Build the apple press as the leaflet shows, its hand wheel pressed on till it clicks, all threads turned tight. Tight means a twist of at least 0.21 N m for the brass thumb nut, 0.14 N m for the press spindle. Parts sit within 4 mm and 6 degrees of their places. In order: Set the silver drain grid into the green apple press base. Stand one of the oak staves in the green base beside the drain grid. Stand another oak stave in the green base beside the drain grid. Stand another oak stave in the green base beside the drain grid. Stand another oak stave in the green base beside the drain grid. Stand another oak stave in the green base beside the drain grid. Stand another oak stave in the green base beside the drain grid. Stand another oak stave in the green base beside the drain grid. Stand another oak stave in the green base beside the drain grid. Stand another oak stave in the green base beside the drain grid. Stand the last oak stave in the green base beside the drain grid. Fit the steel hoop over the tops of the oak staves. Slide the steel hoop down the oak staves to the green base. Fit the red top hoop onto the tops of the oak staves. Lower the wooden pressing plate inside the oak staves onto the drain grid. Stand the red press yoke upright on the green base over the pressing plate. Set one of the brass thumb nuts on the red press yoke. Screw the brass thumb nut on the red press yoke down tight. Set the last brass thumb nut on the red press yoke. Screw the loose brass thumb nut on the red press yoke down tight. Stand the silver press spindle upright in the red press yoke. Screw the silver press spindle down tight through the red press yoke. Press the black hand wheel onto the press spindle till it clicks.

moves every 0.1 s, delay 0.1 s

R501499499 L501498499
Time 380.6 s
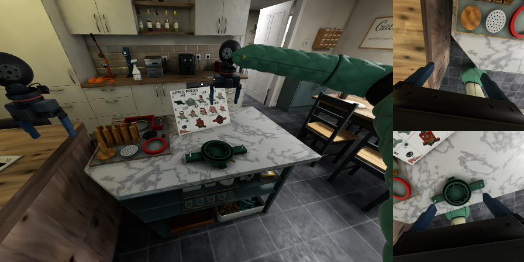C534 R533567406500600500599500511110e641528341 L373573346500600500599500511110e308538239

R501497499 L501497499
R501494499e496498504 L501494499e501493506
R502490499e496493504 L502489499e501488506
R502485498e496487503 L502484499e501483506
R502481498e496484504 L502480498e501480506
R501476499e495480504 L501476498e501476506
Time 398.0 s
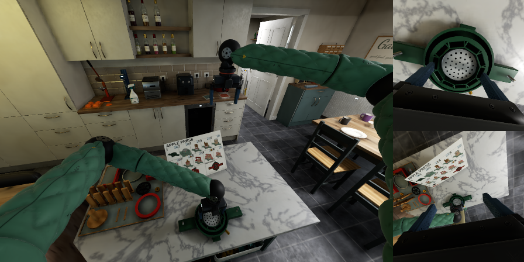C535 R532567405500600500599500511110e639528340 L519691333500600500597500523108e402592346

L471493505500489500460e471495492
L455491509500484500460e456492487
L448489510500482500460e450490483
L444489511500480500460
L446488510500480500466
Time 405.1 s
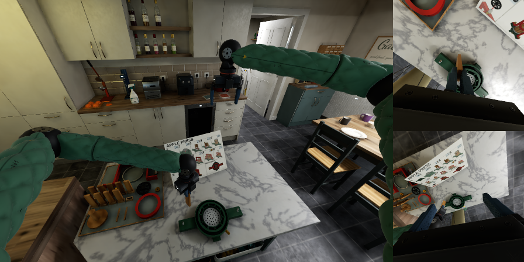C535 R533567405500600500599500511110e640528340 L492663344500600500575501566009e368574335

L554498489500518500500e553506525
L554497489500518499500e554505522
L553497489500518499500e555502520
L553497489500518499500
L551499489501517500500
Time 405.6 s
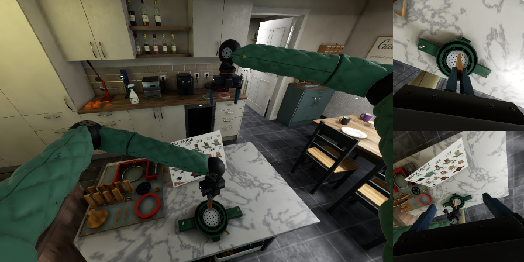C535 R533567405500600500599500511110e640527340 L520663339499600499592501539009e396575348

L538505492501512500500
L523512494500508499500
L508510497
hold
hold
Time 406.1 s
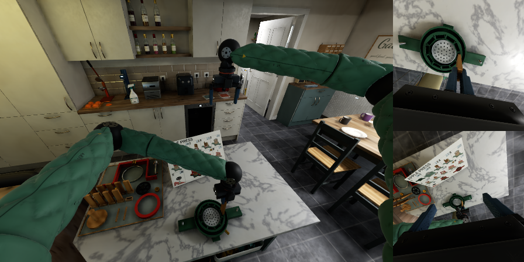C535 R532567405500600500599500511110e638527340 L534666337500600500597500523009e413579352

hold
hold
hold
hold
hold
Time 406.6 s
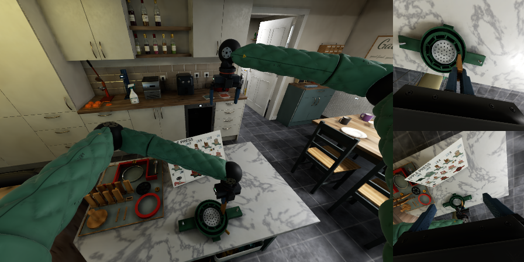C535 R532567405500600500599500511110e639527340 L534666337500600500597500523009e413579352

L498499498
hold
hold
hold
L499505499
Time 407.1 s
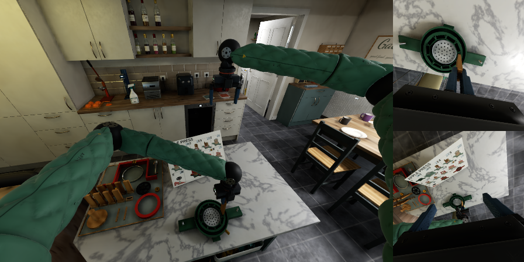C535 R532567405500600500599500511110e639527340 L534666337500600500597500523009e413579352

L498511499e502506499
L498513498
L498511498
L498513499
L499512499501500500500
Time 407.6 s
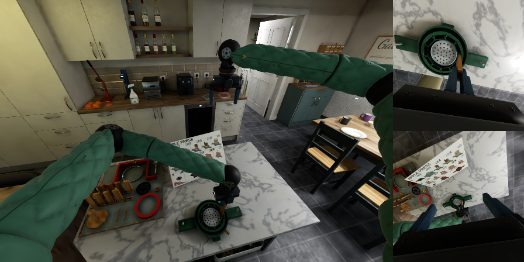C535 R532567405500600500599500511110e639528340 L533672337500600500597500523009e413582352

L499506499
hold
hold
hold
L499500499500500500517
hold
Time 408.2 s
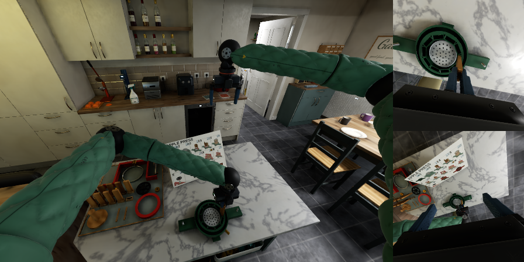C534 R532567405500600500599500511110e639528340 L533675337500600500597500523009e414584351

hold
L499500499
L499496499
L498484499
L495471500500498500500
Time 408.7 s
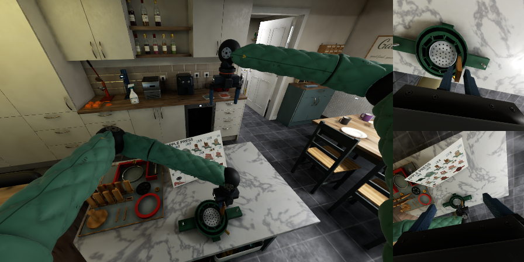C535 R532567405500600500599500511110e639527340 L533674337500600500597500523026e414584351

L481468503500494500500e480481499
L465473507500489500500
L451484511500485500500
L445495513500483500500e448497484
L444502513500482500500e448500481
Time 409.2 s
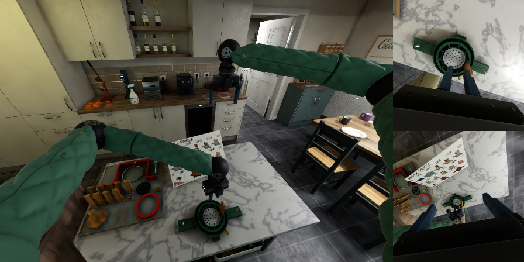C535 R532567405500600500599500511110e639527340 L518662341500600500592500540026e399576349

L445503513500482500500e450500479
L445503513500482501500
L445502513500482501500
L445501513500482500500e452500472
L444502513500483500500e454497471
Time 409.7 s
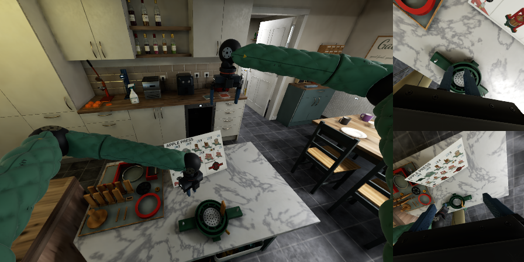C535 R533567405500600500599500511110e640528339 L490664348500600500575500567026e373575337

L444502513501483500500e457497470
L444502513501482500500e458499468
L444502514500482500500e462500468
L444502514500482500500e465499468
L445502513500482501500e468499469
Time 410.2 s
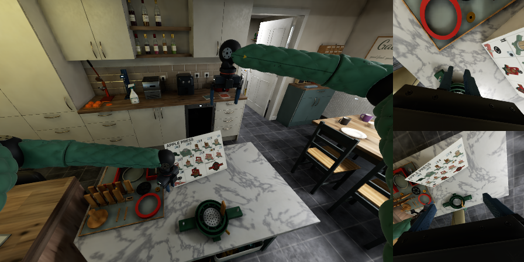C535 R533567405500600500599500511110e641528340 L463666355500600500550500586026e350573320

L444502513500482501500e469499468
L445502513500482500500e473500469
L445502514500482500500e476498471
L445502514500482500500e478497472
L445502513500483500500
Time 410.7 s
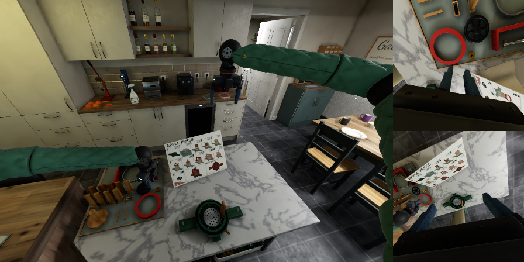C534 R533567405500600500599500511110e641528340 L434667363500600499520501598026e333571302

L446502513501483500500
L445502513501482501500
L445502513500482501500e486498478
L448502513500483500500e490498483
L459503511500487500500e495499491
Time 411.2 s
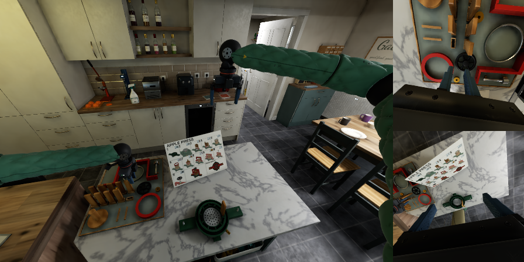C534 R533567405500600500599500511110e641528340 L406669370500600500489500599026e323570286

L470505507500490501500
L486502503
hold
L501498499501500500500
hold
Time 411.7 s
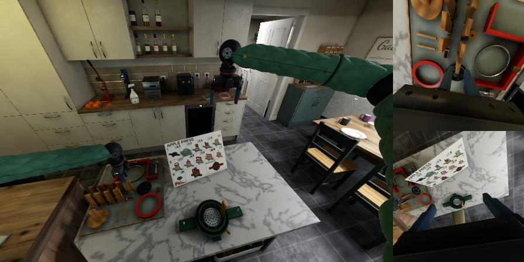C534 R533567405500600500599500511110e641528340 L395671372500600500478500597026e320570281

hold
hold
hold
L502498500
hold
hold
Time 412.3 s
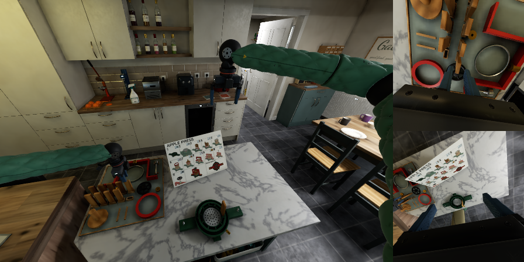C534 R533567405500600500599500511110e641528340 L396671373500600500478500597026e320570281

hold
L501508498
L501517498
L501522498
L501518499
L502511499
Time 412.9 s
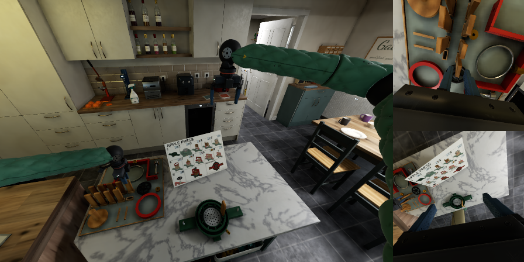C534 R533567405500600500599500511110e641528340 L396677372500600500478500597026e321572282

hold
hold
hold
hold
L501498499500500500474
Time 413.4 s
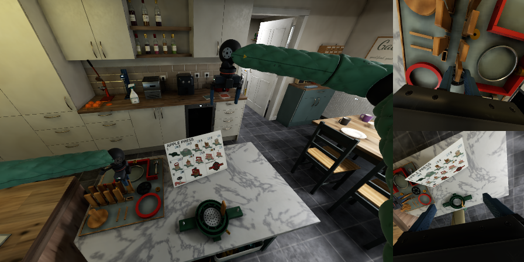C534 R533567405500600500599500511110e641528340 L396680372500600500478500597026e321574282

hold
hold
L501499499
L501496499
L502484499
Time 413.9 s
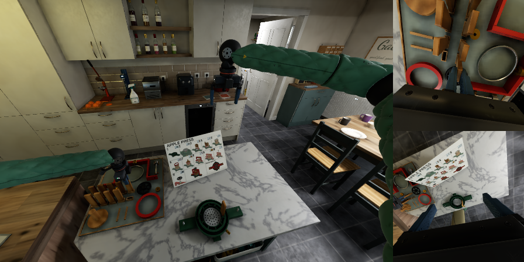C534 R533567405500600500599500511110e641528340 L396680372500600500478500597009e321574283

L506470498500501500500e502489506
L521463495500504500500
L537466491500507500500
L551478488499510500500
L558490487499512500500e521501536
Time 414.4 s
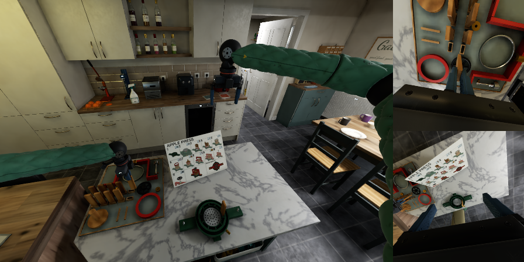C534 R533567405500600500599500511110e641528340 L406666370500600500484500599009e321569284

L561497487500512500500
L561497487500512500500
L560497486500512500500
L560497486500512500500e532507541
L559497486500512500500e534505541
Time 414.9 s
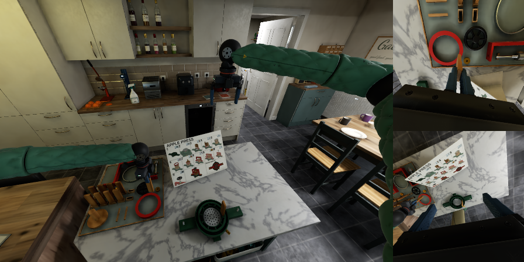C535 R533567405500600500599500511110e641528340 L436665364500600500506500600009e331571300

L559497486500512500500e537506541
L558498486500511500500e538508539
L559497486500511500500e541508539
L559497487500512500500e543508538
L558497486500512499500e546507536
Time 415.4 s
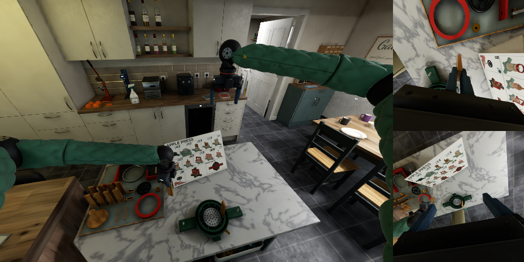C534 R533567405500600500599500511110e641528340 L466664358499600500526500597009e349573319

L557497486500511499500
L558497486500512499500
L558498486500512500500e552509531
L557497487500511500500e553506529
L558496486500511500500e555505527
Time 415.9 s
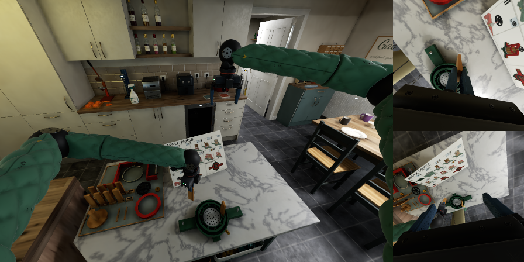C535 R533567405500600500599500511110e640528340 L496664352499600500546501589009e372577337

L559497486500512499500e557506524
L557497487501512499500
L554498487501511499500
L540505489500508500500
L525511492500506500500
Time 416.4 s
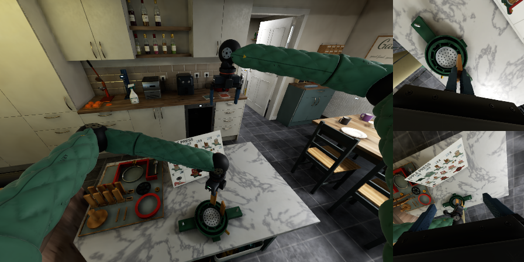C535 R532567405500600500599500511110e639528340 L525663346500600500563500578009e400579348

L510510496
L502503498
hold
L499498499
hold
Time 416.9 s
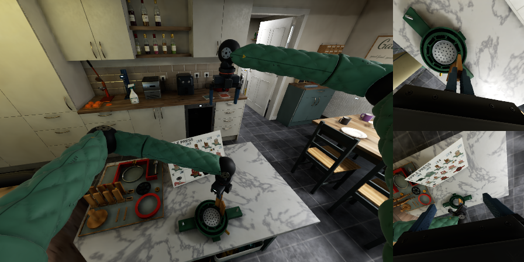C535 R532567405500600500599500511110e639527340 L529667344500600500565500576009e407582350

hold
L499499499
L498499499
hold
L498498498
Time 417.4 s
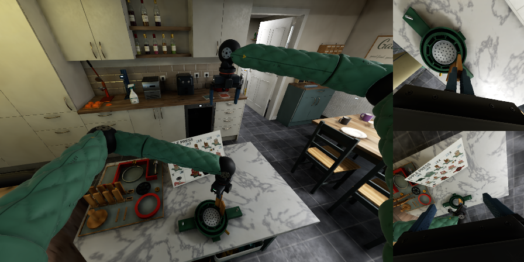C535 R532567405500600500599500511110e639528340 L529667345500600500565500576009e407582350

hold
hold
L499504499e501503500
L498510498500499500500e501507499
L498513498e501511498
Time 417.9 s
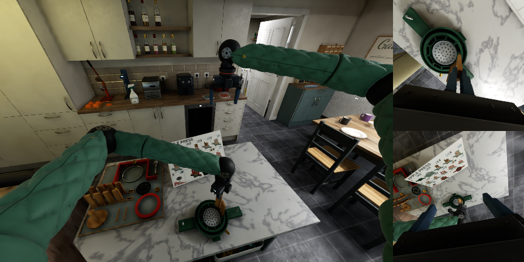C535 R532567405500600500599500511110e639527340 L529668345500600500565500576009e407582350

L499512499e501511498
L498513499e502508499
L498513499500500500500
hold
L499501499
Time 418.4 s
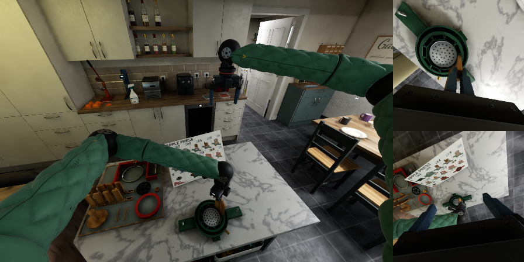C535 R532567405500600500599500511110e639528340 L529674345501600499565500576009e407586349

hold
hold
L499500499501500500517
hold
hold
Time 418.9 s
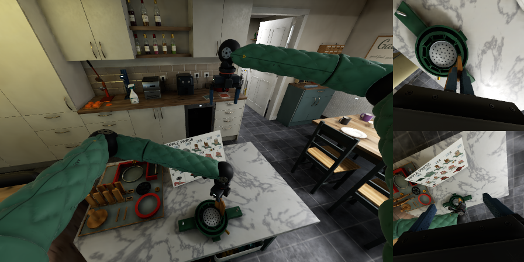C535 R532567405500600500599500511110e639528340 L529674345501600500565500576015e407586349

hold
L499490498
L498476498500501500500
L489467499500504500500
L475469501500511500500e477476498
